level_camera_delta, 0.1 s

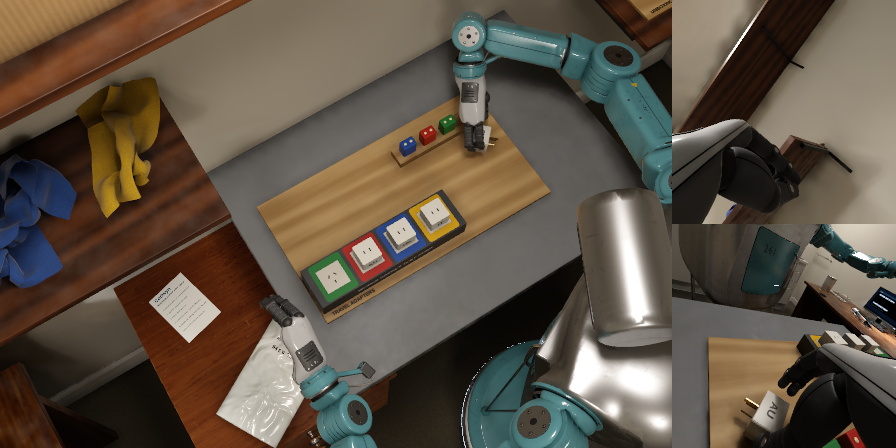R 239 1504 828, 25 97 -6, -24 0 -97, 58, tips 15 11 124, 21 83 126, 4 83 125. L -164 1278 383, -60 37 71, 14 92 -37, 0, tips 14 -42 123, 22 -50 125, 4 -50 125. Base. Camera 2421, -4 92 38, 100 4 0

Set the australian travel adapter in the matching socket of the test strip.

R500520500500500500501t500500500i500500500m500500500 Lt502498500i500502500m500500500 B500500500
